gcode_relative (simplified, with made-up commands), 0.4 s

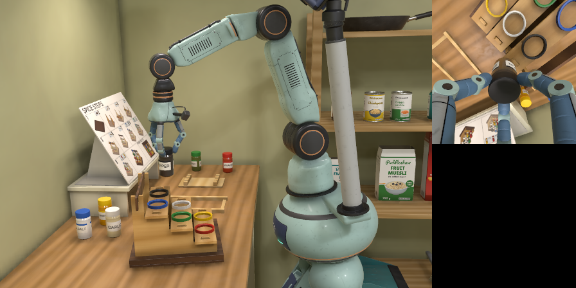R 416 18 1109, 1 -1 -100, 97 23 1, 38, tips 0 -27 146, 24 14 146, -22 13 146. Base. Camera 428 1373 1445, -12 -97 -23, -99 13 -3

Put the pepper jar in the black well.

G91 G1 X21.6 Y60.8 Z-11.6 A0.1 B0.3 C-1.1 S23.4
